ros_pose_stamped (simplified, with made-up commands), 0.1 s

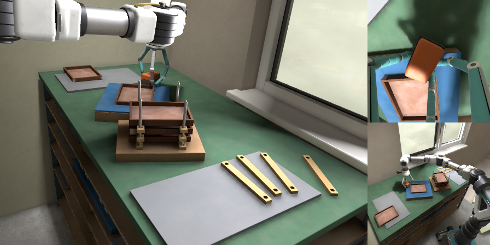R 617 -485 859, -4 6 -100, -57 -82 -2, 39, tips 0 -44 198, 13 12 196, -10 13 195. Base. Camera -606 -572 1290, 90 -4 -44, -1 -100 8
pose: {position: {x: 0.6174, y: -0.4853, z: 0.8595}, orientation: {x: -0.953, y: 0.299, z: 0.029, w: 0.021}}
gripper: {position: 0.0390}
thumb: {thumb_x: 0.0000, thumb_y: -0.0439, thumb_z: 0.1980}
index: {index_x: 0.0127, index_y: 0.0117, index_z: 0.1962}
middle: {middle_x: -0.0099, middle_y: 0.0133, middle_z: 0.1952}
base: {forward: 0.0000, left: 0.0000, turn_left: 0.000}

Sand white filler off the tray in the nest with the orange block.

pose: {position: {x: 0.6190, y: -0.4999, z: 0.8622}, orientation: {x: -0.953, y: 0.300, z: 0.029, w: 0.021}}
gripper: {position: 0.0239}
thumb: {thumb_x: 0.0000, thumb_y: -0.0055, thumb_z: 0.1887}
index: {index_x: 0.0143, index_y: -0.0101, index_z: 0.1923}
middle: {middle_x: -0.0148, middle_y: -0.0106, middle_z: 0.1917}
base: {forward: 0.0000, left: 0.0001, turn_left: 0.000}
